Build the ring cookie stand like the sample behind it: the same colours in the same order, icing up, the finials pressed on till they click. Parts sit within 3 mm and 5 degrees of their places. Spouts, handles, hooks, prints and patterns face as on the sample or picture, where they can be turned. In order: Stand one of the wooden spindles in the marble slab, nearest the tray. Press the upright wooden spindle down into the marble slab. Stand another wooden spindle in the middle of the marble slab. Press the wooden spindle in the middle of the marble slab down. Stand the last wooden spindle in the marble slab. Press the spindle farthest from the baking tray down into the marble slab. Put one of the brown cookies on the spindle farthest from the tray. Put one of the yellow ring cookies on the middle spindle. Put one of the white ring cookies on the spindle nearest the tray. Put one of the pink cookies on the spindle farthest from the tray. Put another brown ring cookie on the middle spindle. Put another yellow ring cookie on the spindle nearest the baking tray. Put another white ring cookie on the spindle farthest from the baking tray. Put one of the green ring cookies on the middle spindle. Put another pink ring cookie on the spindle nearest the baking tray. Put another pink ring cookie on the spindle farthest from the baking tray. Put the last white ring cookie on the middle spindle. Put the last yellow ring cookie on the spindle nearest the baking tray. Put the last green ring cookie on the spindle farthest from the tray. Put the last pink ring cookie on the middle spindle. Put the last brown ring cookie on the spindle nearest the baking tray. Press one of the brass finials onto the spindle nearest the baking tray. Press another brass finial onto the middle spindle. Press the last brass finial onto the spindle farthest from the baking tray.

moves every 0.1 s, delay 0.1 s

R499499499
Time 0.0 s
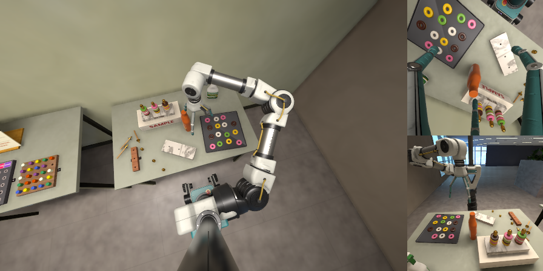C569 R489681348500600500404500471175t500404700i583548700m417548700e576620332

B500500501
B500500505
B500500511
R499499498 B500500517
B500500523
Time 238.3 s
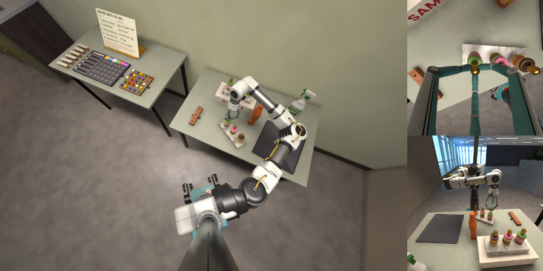C569 R546720371500600500512499401015t500486698i513507699m489506699e613662315

hold
R500503499
R500501499
hold
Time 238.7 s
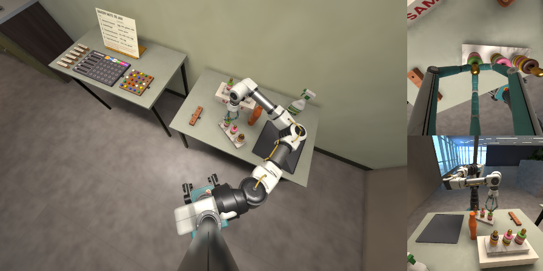C569 R546722371500600500512500401015t500486698i513507699m489506699e613663315

Rt500513496i479489491m521491492
hold
hold
R499503499
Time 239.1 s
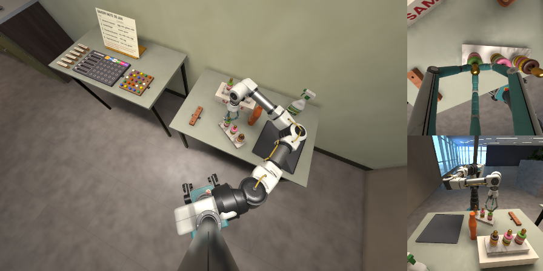C569 R546723372500600500512500401015t500486698i513507699m489507699e613663315

R499507499t500508498i485492494m514493495
R499511499m513492495
R499512500
R499510499t500510497m515492494
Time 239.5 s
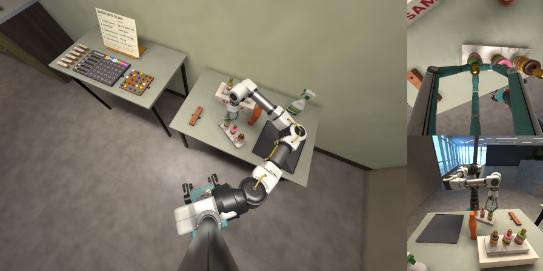C569 R546724372500600500512500401016t500485698i512507699m489507699e613664315

R499508499t500511496i483491493m517491493
R500504499t500513496i481489492m519490492
R500500499t500513496i480489492m519490492
R500499499
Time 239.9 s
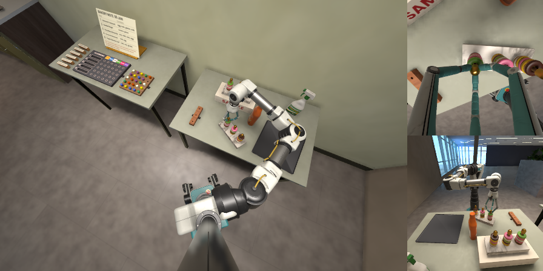C568 R546725373500600500512500401015t500485698i512507698m489507698e613664316

Rm519489493
hold
hold
Rt500507498i490494496m509494496
R500499499t500499500i500499500m501500500
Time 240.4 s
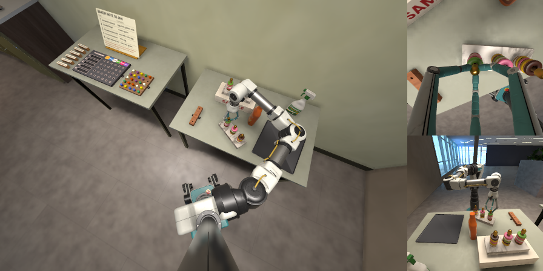C569 R546725372500600500512500401015t500485698i512507698m490507699e613664315

Ri501500500m500501500
Rt500498500i501501500m500501500
Rt500498500i501501500m499501500
R499498498t500498500i502501500m498501500
Rt500491500i508504500m490505500
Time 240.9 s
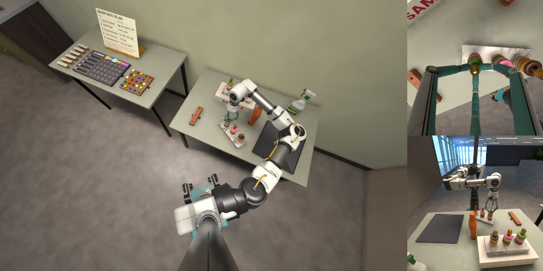C569 R546725372500600500512500401020t500482698i514509698m488509699e613664315

R499494498t500485501i513507501m485507500
R499483498t500482501i516509501m483509500e501492500
R499469499t500485501i514508501m486508501
R499454499t500492500
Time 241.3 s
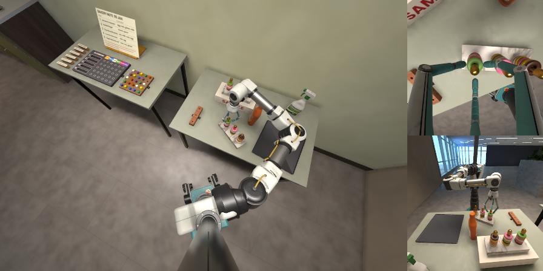C569 R546724372500600500512500401051t500467699i527516699m473516699e613664315

R499445499m496502500
R499446499
R499453498
R499468498
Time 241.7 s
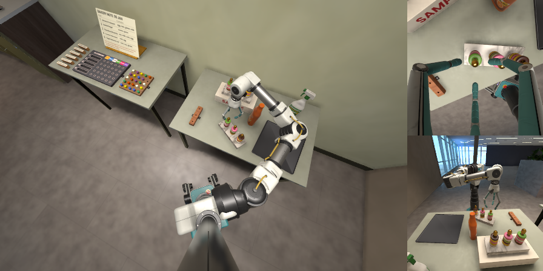C569 R546710372500600500512500401069t500459699i535520700m465521700e612659317

hold
hold
hold
hold
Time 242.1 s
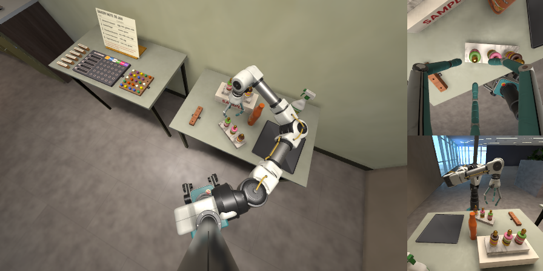C569 R546702372500600500512500401069t500459699i535520700m464521699e611656318

R499498499
hold
hold
hold
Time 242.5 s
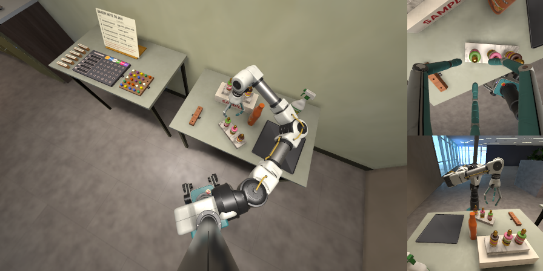C569 R546702372500600500512500401069t500459699i535520700m464521699e611656318

R499498499
hold
hold
hold
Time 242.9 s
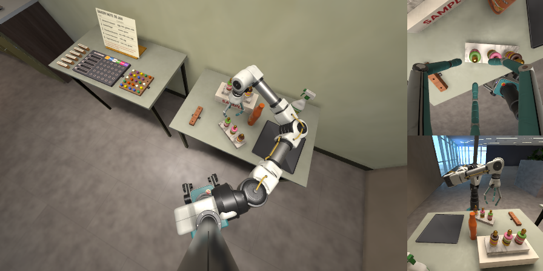C569 R546702372500600500512500401069t500459699i535520700m464521699e610656318

done
